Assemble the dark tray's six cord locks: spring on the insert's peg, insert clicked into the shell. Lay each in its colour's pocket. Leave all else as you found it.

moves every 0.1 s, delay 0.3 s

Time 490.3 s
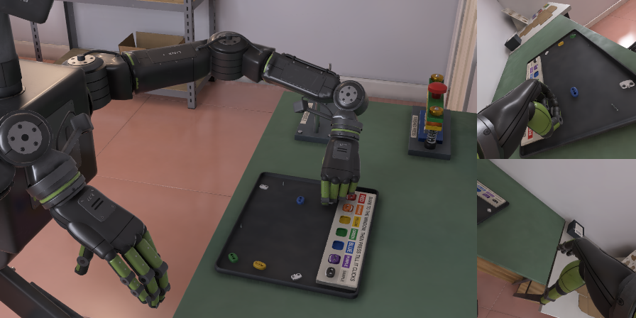C531 R461643421500600500594500466096t515488623i521606624m504606625r487607622l472604602e384626384 L545694538491600498519504598000t518460607i519448607m507456564r490457557l478459552e493637598

hold
hold
hold
hold
hold
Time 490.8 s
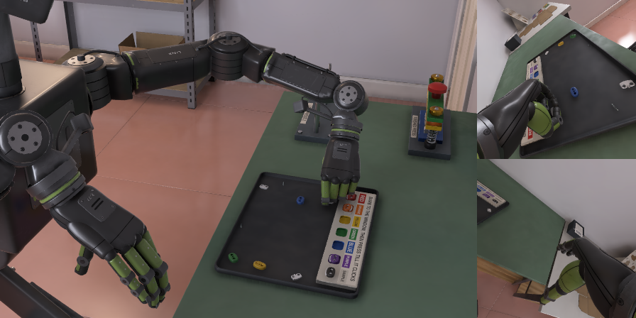C531 R461643421500600500594500466096t515488623i521606624m504606625r487607622l472604602e384626384 L545694538491600498519504598000t518461607i519448608m507455563r490457557l478458551e493637598

hold
hold
Lr500499499
Lt500498499i500502499r500500499
Lt500501500i500499500r500501500
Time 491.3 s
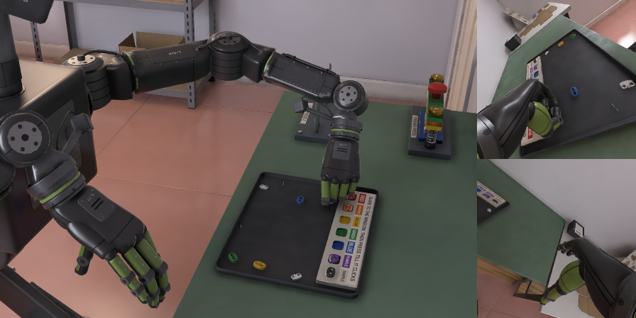C531 R461643421500600500594500466096t515488623i521606624m504606625r487607622l472604602e384626384 L545694538491600498519504598000t518460607i519447609m507455563r490457557l478458551e493637598

Lt500503500i500497500r500500501
Lt500505500i499495500
Lt500510500i499488499m500501505r500502503l500500503
Li499490499m500501506r500503504l500501504
Lm499500506r500503504l501502506
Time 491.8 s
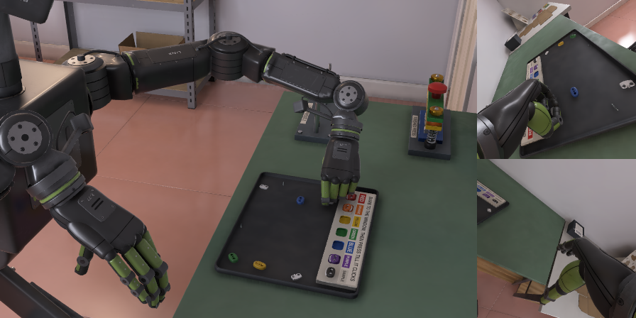C531 R461643421500600500594500466096t515488623i521606624m504606625r487607622l472604602e384626384 L545694538491600498519504598000t518462607i519445609m507455563r490457556l478458551e493637598

Lm499500506r500500506l501501503
Lm500501505r500500505l501502504
Lm500501504
Lr500500502l501501503
hold
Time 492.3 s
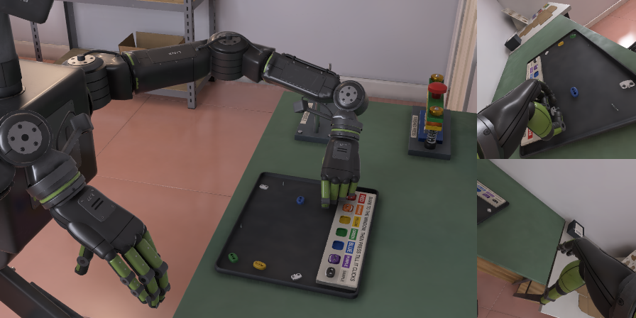C531 R461643421500600500594500466096t515488623i521606624m504606625r487607622l472604602e384626384 L545694538491600498519504598011t518471607i518434608m506456571r490460563l478460556e493637598

hold
L504498500499497495500i500501500
L508497499498496491500
L506498500499497494500
L502500500
L500501500
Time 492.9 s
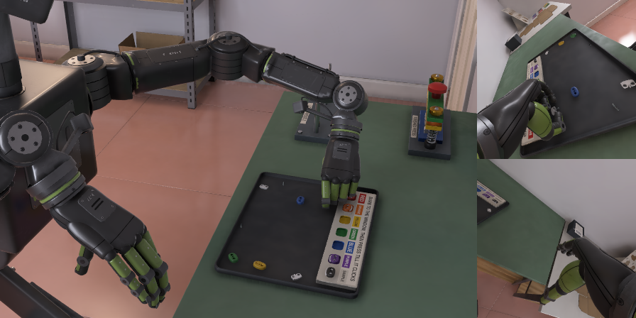C531 R461643421500600500594500466096t515488623i521606624m504606625r487607622l472604602e384626384 L546694538496600497516504599010t518471607i518435608m506457574r490460566l479461559e492637600

hold
hold
hold
Lt500495500i501505500
hold
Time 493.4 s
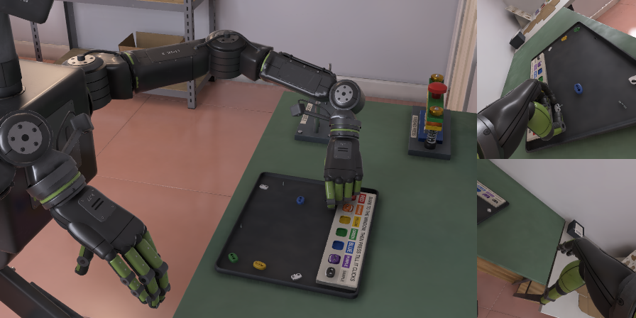C531 R461643421500600500594500466096t515488623i521606624m504606625r487607622l472604602e384626384 L548694538499600496515504599010t518471607i518435608m506457574r490460566l479461559e492637600

Li501505500
Li500505500
Lt500501498i500502498
L499499500500500499500t500498497i500504497m500500497r500500497l500500498
hold
Lt501495498i501504498m500500497r500500497l501500497
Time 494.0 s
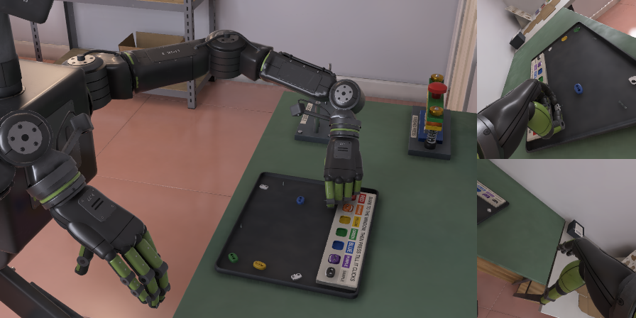C531 R461643421500600500594500466096t515488623i521606624m504606625r487607622l472604602e384626384 L548694538499600496515504599005t518468607i518440609m506457574r490460566l479461559e492637600

Lt500496498i501505498m500500497r500500497l501499497
Lm500500497r500500497
Lm500500497r500500497l500500498
L499498501m500500497r500500497l500500498
L499497501
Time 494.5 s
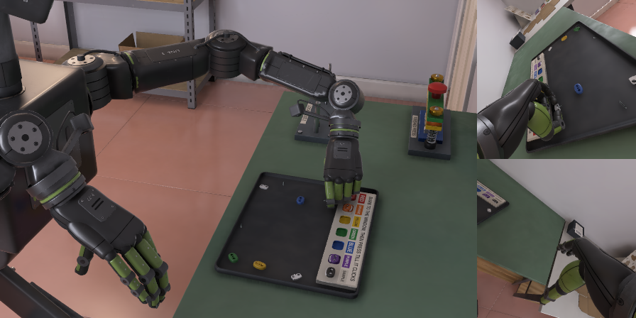C531 R461643421500600500594500466096t515488623i521606624m504606625r487607622l472604602e384626384 L548694538499600496515504599005t518468606i518439608m506456569r490460561l479460555e492637601

L499494500m500500497r500499497l500499498
L499490500e501493499
L489490498500503500500e498492504
L471495495500509500500m500499498r500499499l500499498e492494513
L468499495500509500500
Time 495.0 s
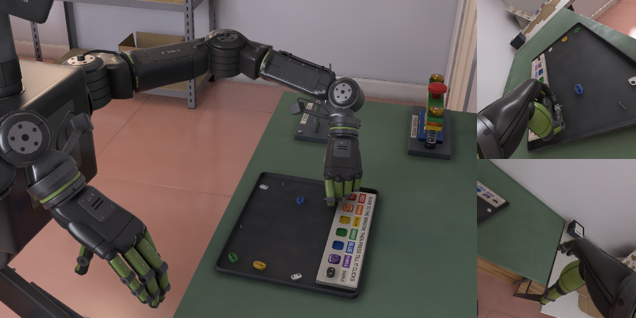C531 R461643421500600500594500466096t515488623i521606624m504606625r487607622l472604602e384626384 L548692538499600496515504599005t518468606i518439608m506456565r490460558l478459553e492636601

L482498497500505500500
Lr500498499
hold
hold
hold
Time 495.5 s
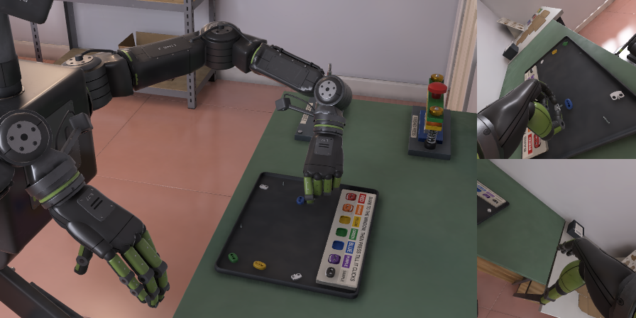C531 R461643421500600500594500466096t515488623i521606624m504606625r487607622l472604602e384626384 L538691536500600496525504597006t518468606i518439608m506455563r490458556l478458551e489634605

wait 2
L500502501
L501505501
L500505500500499500500
L499504500
L499503501
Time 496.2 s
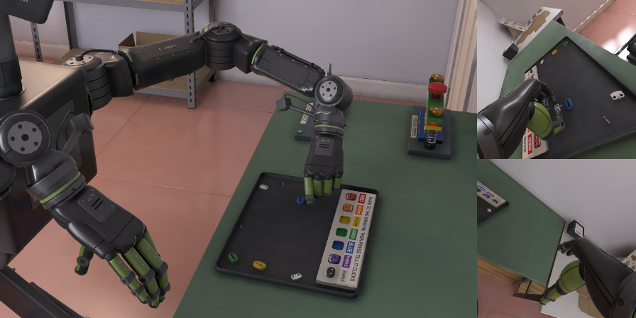C531 R461643421500600500594500466096t515488623i521606624m504606625r487607622l472604602e384626384 L538692536499600496525504597006t518468606i518439608m506455563r490457556l478458551e490635605

hold
L498500500
hold
hold
hold
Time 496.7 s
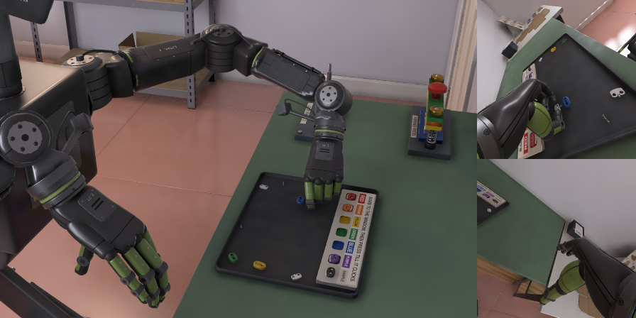C531 R461643421500600500594500466096t515488623i521606624m504606625r487607622l472604602e384626384 L538694536499600496524504597006t518468606i518439608m506455563r490457556l478458551e490635605

hold
L498498501
hold
L498499501
L498499501
L498499501
L498498500
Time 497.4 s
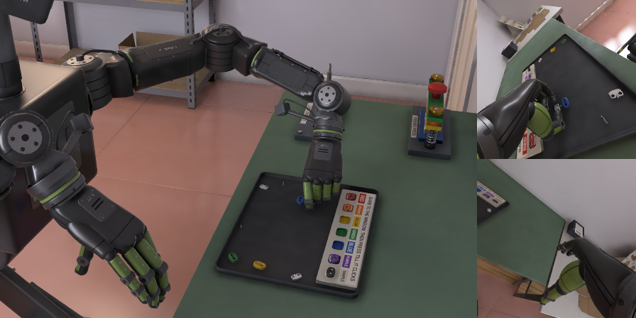C531 R461643421500600500594500466096t515488623i521606624m504606625r487607622l472604602e384626384 L537694537499600496524504597006t518468606i518439608m506455563r490457556l478458551e489635606

L498498500
L498499501
L497499501
hold
hold
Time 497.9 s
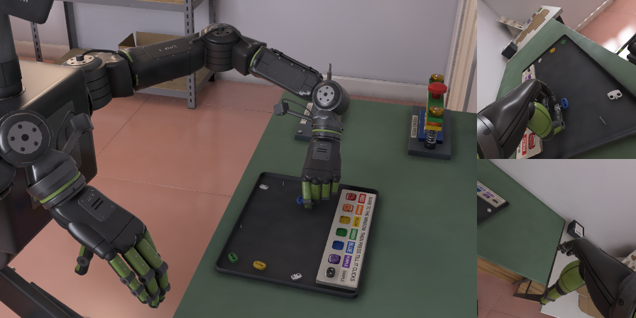C531 R461643421500600500594500466096t515488623i521606624m504606625r487607622l472604602e384626384 L537694537499600496524504597006t518468606i518439608m506455563r490457556l478458551e489635606

L498499501
hold
hold
L499498500
hold
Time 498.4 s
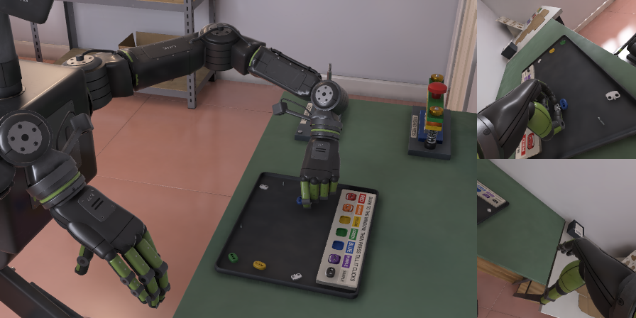C531 R461643421500600500594500466096t515488623i521606624m504606625r487607622l472604602e384626384 L536694537499600496524504597006t518468606i518439608m506455563r490457556l478458551e488635607

L499499500
hold
hold
hold
L499499500500501500500
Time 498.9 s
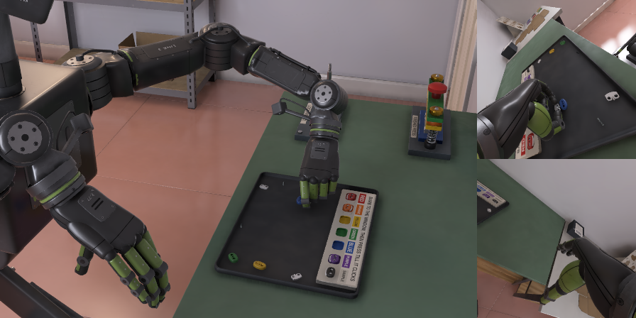C531 R461643421500600500594500466096t515488623i521606624m504606625r487607622l472604602e384626384 L536694537499600497524504597006t518468606i518439608m506455563r490457556l478458551e488635607

hold
L498499500
hold
L498499501
L498499501
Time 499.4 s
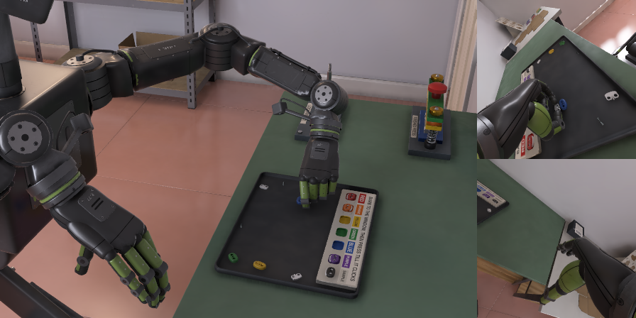C531 R461643421500600500594500466096t515488623i521606624m504606625r487607622l472604602e384626384 L536694537499600497525504597006t518468606i518439608m506455563r490457556l478458551e489635607

L497499501
hold
L498499500
L498499500
L498499501
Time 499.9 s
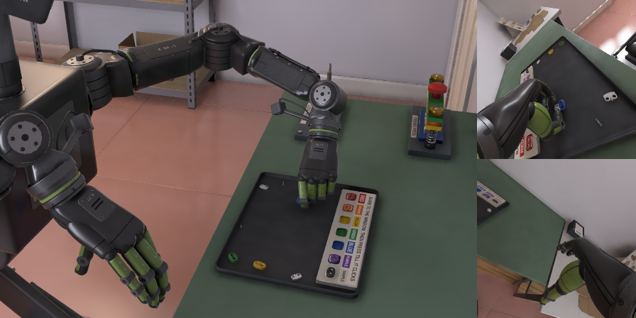C531 R461643421500600500594500466096t515488623i521606624m504606625r487607622l472604602e384626384 L535694537499600497525504597006t518468606i518439608m506455563r490457556l478458551e488635608

L498499501
L498499501
L498499501
L498499501
L498499500
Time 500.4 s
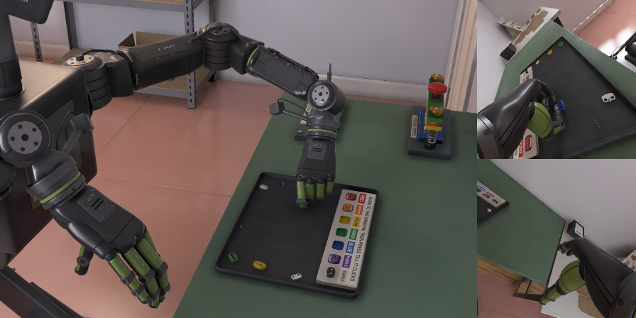C531 R461643421500600500594500466096t515488623i521606624m504606625r487607622l472604602e384626384 L534694537499600497525504597006t518468606i518439608m506455563r490457556l478458551e488635608

hold
hold
hold
Lt499497498i501506497r499500500
hold
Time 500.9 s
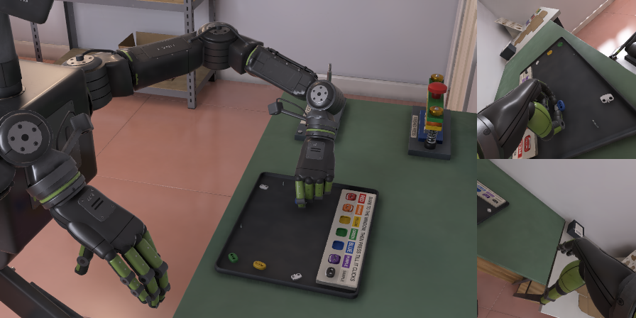C531 R461643421500600500594500466096t515488623i521606624m504606625r487607622l472604602e384626384 L534694537499600497525504597006t518468606i518439608m506455563r490457556l478458551e488635609

hold
Lt500498499i501503499
Lt501500500i500501500r501500500
Lt501502500i500498500
Lt500503500i499497500
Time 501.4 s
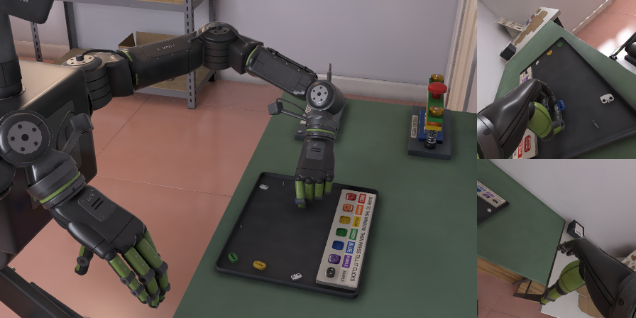C531 R461643421500600500594500466096t515488623i521606624m504606625r487607622l472604602e384626384 L534694537499600497525504597006t517468606i518439608m506455563r490457556l478458551e488635609

Lm500500501
Lt500501500m500501505r500503503l500501501
Li500499500m500500506r499502506l501502505
Lm500500506r499501505l500502504
Lm500500506r500500503l501501506
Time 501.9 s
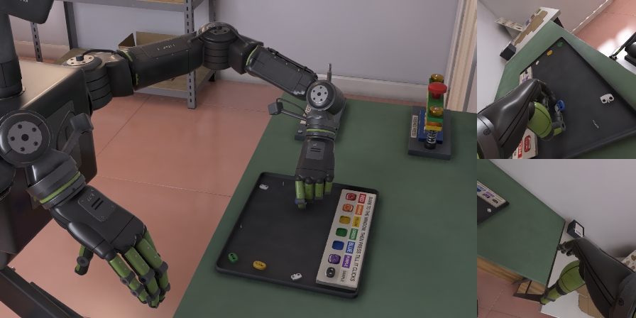C531 R461643421500600500594500466096t515488623i521606624m504606625r487607622l472604602e384626384 L534694537499600497525504597010t518471606i518436608m506456564r491458556l478459551e488635609

Lm500501505r500500502
Lr500500502l501500504
Lm500500502r500500502l500500502
L499497501r500500502
L499494501r500500502l500500501
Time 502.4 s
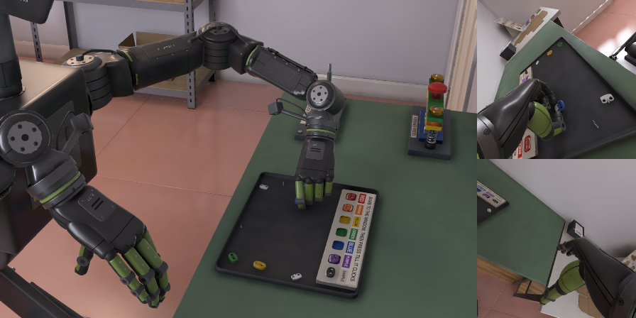C531 R461643421500600500594500466096t515488623i521606624m504606625r487607622l472604602e384626384 L534694537499600497525504597009t518471606i518436608m506457573r490459563l479461558e488635609

L499491500r500500502
L499491500500496500500t499504500i499496500
L499493501499489500500
L498496502499480500500e488494516
L497497503500471500500e483492521
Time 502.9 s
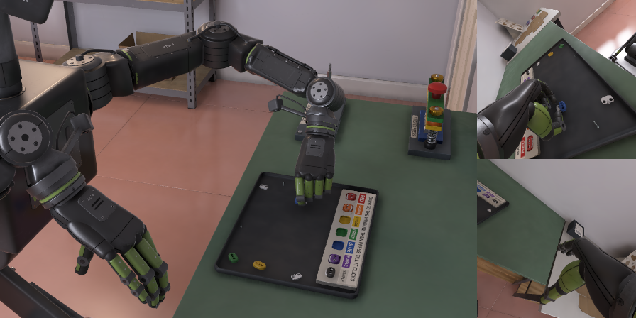C531 R461643421500600500594500466096t515488623i521606624m504606625r487607622l472604602e384626384 L534691537499600497523504597010t518471606i518435608m506457574r490459566l479461560e487635609

L497496503500466500500
L497497504500466500500
L497497504500466500500
L497498503499466500500e488488510
L497499502499466500500e493492505
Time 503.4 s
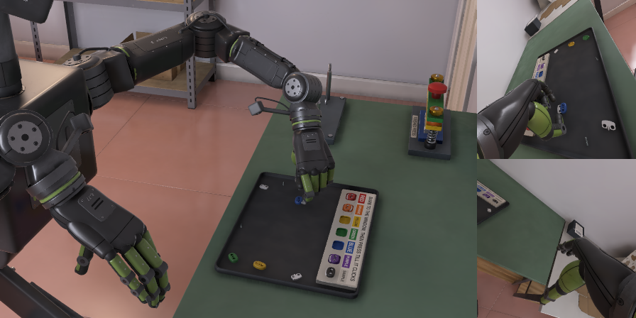C531 R461643421500600500594500466096t515488623i521606624m504606625r487607622l472604602e384626384 L533690539501600497466503594015t517475606i517432608m506456574r490459566l479461560e479631619

L497499501500467501500
L497500502500466501500
L498501503500465500500
L499501503500467499500
L500500501500474499500
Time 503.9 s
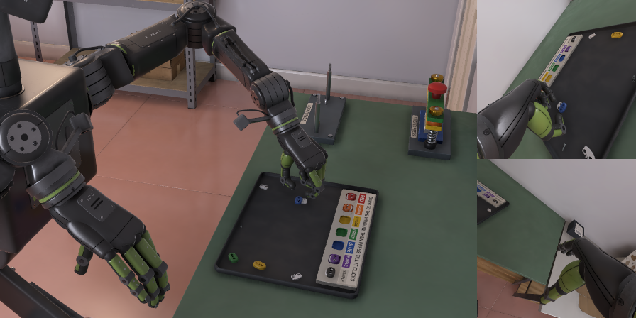C531 R461643421500600500594500466096t515488623i521606624m504606625r487607622l472604602e384626384 L531690540501600498421502561015t517475606i517432608m506456574r490459566l479461560e476628622

L500500501499482500500
L499500501500491500500
hold
hold
L500499500
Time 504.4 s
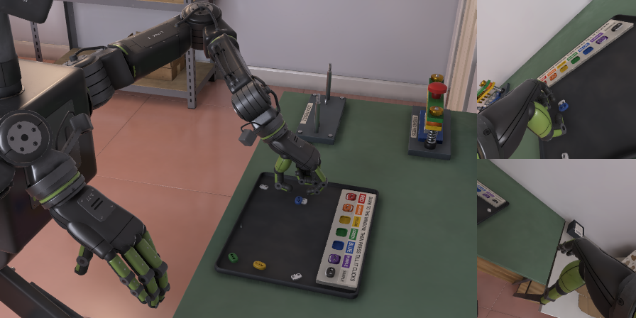C531 R461643421500600500594500466096t515488623i521606624m504606625r487607622l472604602e384626384 L531691541503600498403503524015t517475606i517432608m506456574r490459566l479461560e479627619

hold
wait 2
L501503494
L502506489
L502506492
L501505497
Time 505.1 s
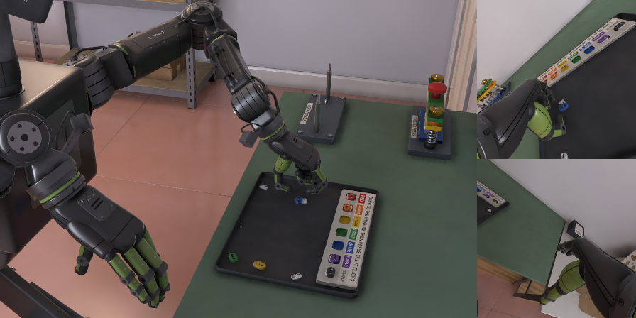C531 R461643421500600500594500466096t515488623i521606624m504606625r487607622l472604602e384626384 L531691540503600498403503524015t517475606i517432608m506456574r490459566l479461560e480627618

L500503500
L499502501
hold
L499500500
hold
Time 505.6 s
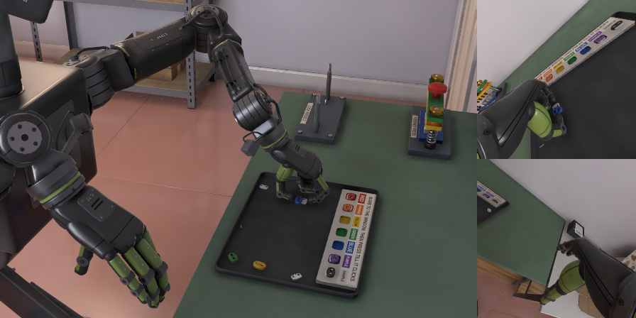C531 R461643421500600500594500466096t515488623i521606624m504606625r487607622l472604602e384626384 L532694538503600498403503524015t517475606i517432608m506456574r490459566l479461560e482628615

hold
Lt501495500i501506500
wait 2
Lt500498500i501506500
Lt499501499i500503498
Lt500498498i501504497m500500497r500500497l500500497
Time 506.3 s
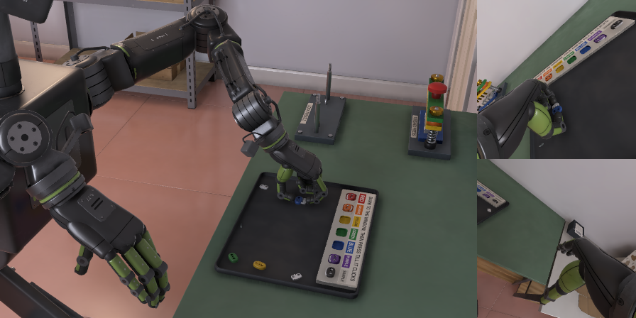C531 R461643421500600500594500466096t515488623i521606624m504606625r487607622l472604602e384626384 L532694538503600498403503524009t518471607i518436608m506456574r490459566l479461560e482628615

Li500503497l501500497
Lt501495498i501504499m500500497r500500497
Lm500500497r500500497l501499498
Lt500496499i501504499m500500497r500500497l501500498
Lt500496499i501505499m500500497l500500498
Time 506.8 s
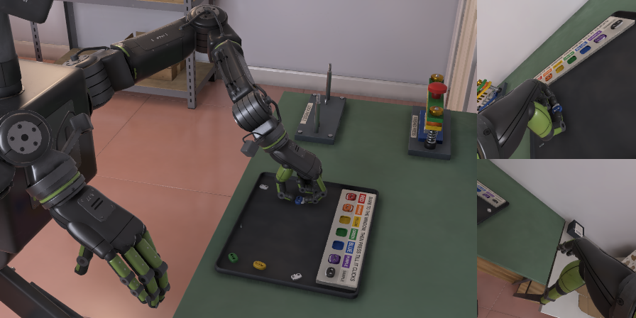C531 R461643421500600500594500466096t515488623i521606624m504606625r487607622l472604602e384626384 L532694538503600498403503524006t518469606i518439607m506456571r490459563l479461557e482628615

Lm500500497r500500497l500500498
Lt500496498i500506498m500500497l500500498
Lm500500497r500499497l500499498
Lm500500497l500499498
Lt500496498i501505498
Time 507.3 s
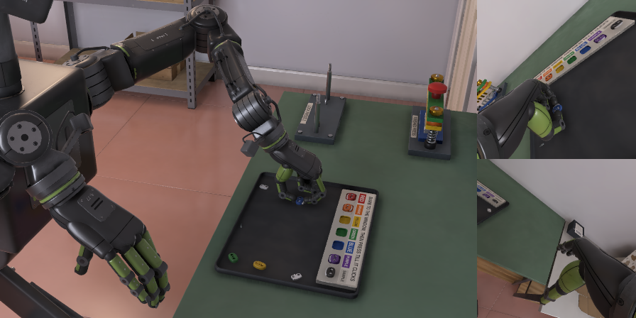C531 R461643421500600500594500466096t515488623i521606624m504606625r487607622l472604602e384626384 L532694538503600498403503524005t518468606i519440608m506456567r490460559l479460554e482628615

Lm500499498r499499499l500499499
Ll500499499
Lm500499499
Lr500499499
hold
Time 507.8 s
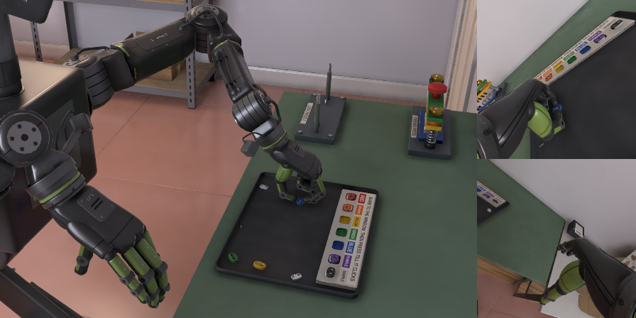C531 R461643421500600500594500466096t515488623i521606624m504606625r487607622l472604602e384626384 L532694538503600498403503524004t518467606i518441608m506455563r490458557l478458551e482628615

Lt500494497i501508497
Lt500492496i501509495
Lt501491496i502510495
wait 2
L500498500t500493496i501508496
L500496500i501507497
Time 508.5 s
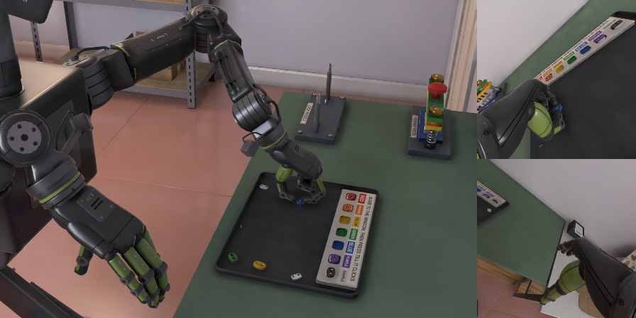C531 R461643421500600500594500466096t515488623i521606624m504606625r487607622l472604602e384626384 L532694538503600498403503524004t518467607i518441608m506455563r490457556l478458551e482628615

L500491500t500494497
L500486499t500495497i501506497
L500486490500501500500
L502488477
L504489462500502500500
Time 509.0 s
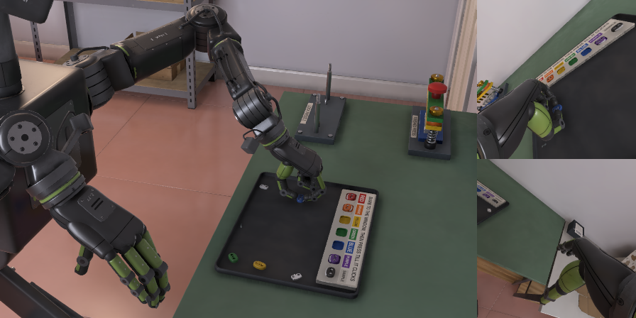C531 R461643421500600500594500466096t515488623i521606624m504606625r487607622l472604602e384626384 L532691538503600498403503524004t518467607i518441609m506455563r490457556l478458551e481627616

L505490450500502500500t500496498i501505497e524488459
L505498445500503500500m500500501e525491451
L505505447500503499500e522497451
L504509458e516502460
L502508471499501500500r500500501l500500501e510504472
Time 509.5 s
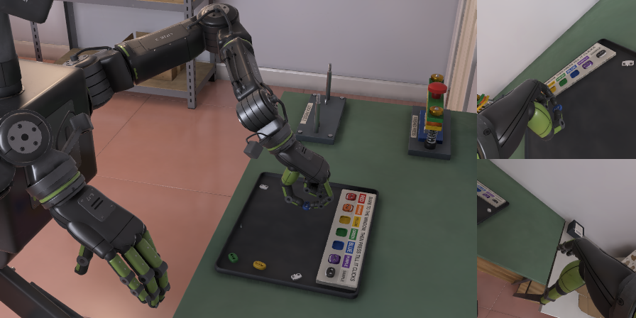C531 R461643421500600500594500466096t515488623i521606624m504606625r487607622l472604602e384626384 L534687517502600499404503528004t518467607i518442609m506455563r490457556l478458551e492622598

L501504486499501500500
L500500497
hold
hold
hold
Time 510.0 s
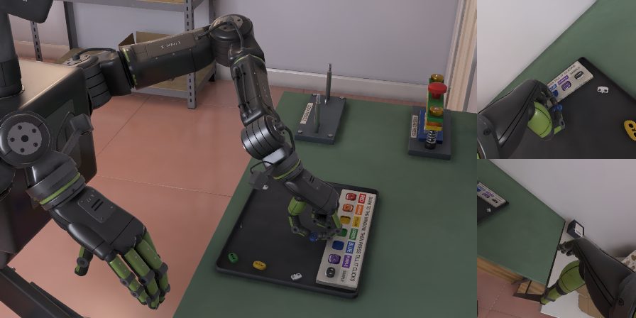C531 R461643420500600500594500466096t515488623i521606624m504606625r487607622l472604602e384626384 L535690503502600498405503530004t518467607i518442608m506455564r490458557l478458552e496623585

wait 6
L503499501500501500500
L507499500
L512499498500502500500
L516499496500504500500
L518499495500504500500
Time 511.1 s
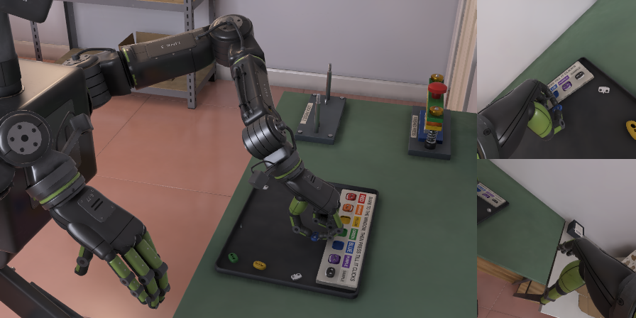C531 R461643420500600500594500466096t515488623i521606624m504606625r487607622l472604602e384626384 L537690503502600498405503531004t518467607i518442608m506455564r490458557l478458552e496624585

L517499496500504499500
L513499497500503499500
L508500499500502500500
L504501500499501500500
L501502501
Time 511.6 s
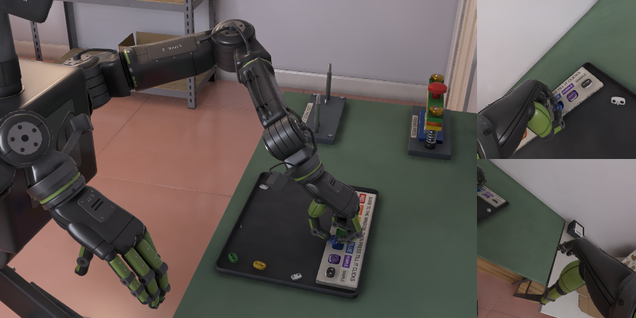C531 R461643420500600500594500466096t515488623i521606624m504606625r487607622l472604602e384626384 L546690500502600498407503537004t518467607i518442608m506455564r490458557l478458552e497625582

L500503501
L500503501
L500502500
L499501500
hold
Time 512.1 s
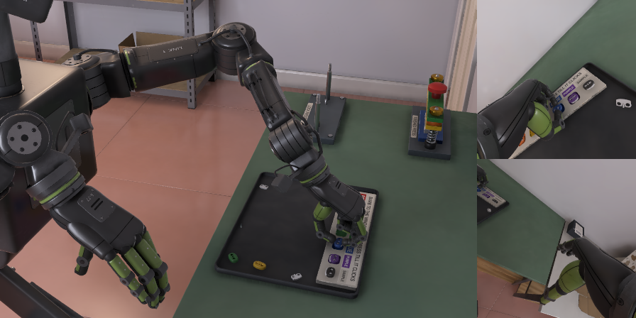C531 R461643420500600500594500466096t515488623i521606624m504606625r487607622l472604602e384626384 L547692500502600498407503538004t518467607i518442608m506455564r490458557l478458552e498627581

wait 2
Lt500498499i500502499
Lt501500500i500501500
Lt500502500i500498500
Lt500504501i500497500
Lt500503500
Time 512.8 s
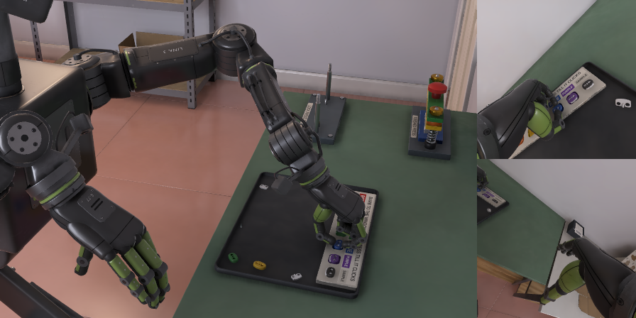C531 R461643420500600500594500466096t515488623i521606624m504606625r487607622l472604602e384626384 L547692500502600498407503538004t518467607i518441609m506455564r490458557l478458552e498627581

Lt500500499i500497499m500501504r500500502l500500501
Lt499498499m500501505r500500503
Lm500501506r500500503l501502505
Lm500500505r500502506l501501503
Lm500500505l500501503
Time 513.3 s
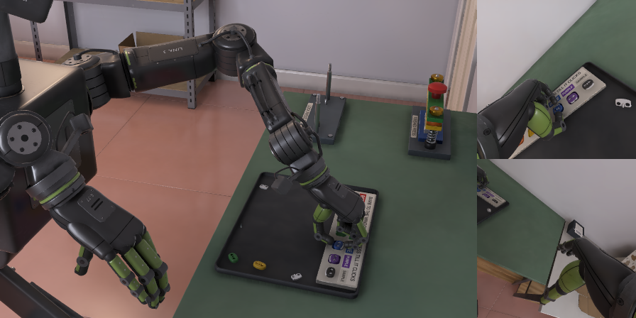C531 R461643420500600500594500466096t515488623i521606624m504606625r487607622l472604602e384626384 L547692500502600498407503538008t518470607i518438608m506456566r490458558l478458552e498627581

Ll500500502
Lr500500502
L499497501m500500501r500500502l500500502
L499495501m500500501
L500492501e499493499
